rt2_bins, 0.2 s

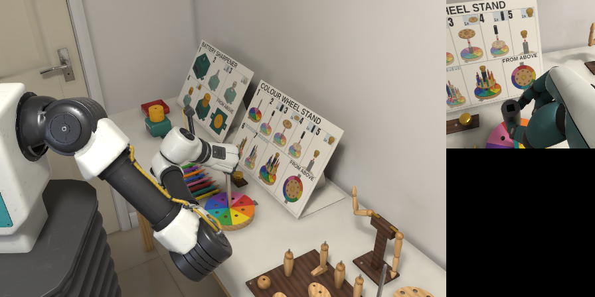R 358 -441 1006, 60 -2 -80, -1 -100 1, 9, tips 15 30 124, 16 64 125, 7 44 66, -10 42 59, -22 40 54. Base. Camera -695 -482 1746, 83 4 -55, 1 -100 -5

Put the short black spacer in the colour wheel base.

0 128 128 122 128 128 129 255 128 128 128 128 127 128 128 128 128 128 128 128 128 128 128 128 128 128
